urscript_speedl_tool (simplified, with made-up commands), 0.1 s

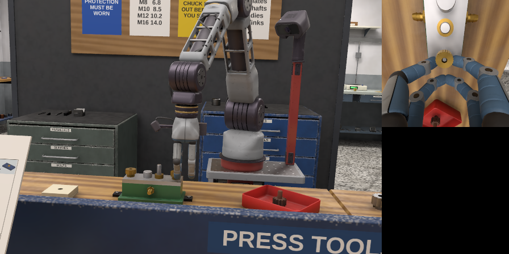R -7 290 986, 0 100 0, 4 0 100, 19, tips 18 -18 145, 18 17 146, -18 4 145, -18 -4 145. Camera 363, 1 17 99, 100 -3 0

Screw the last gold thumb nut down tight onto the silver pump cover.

speedl(in_tool([-0.002, 0.000, 0.000, -0.02, -0.03, 0.22]), a=5)
rq_move(246)
set_thumb([0.000, 0.000, 0.000])
set_index([0.000, 0.000, 0.000])
set_middle([0.000, 0.000, 0.000])
set_ring([0.000, 0.000, 0.000])
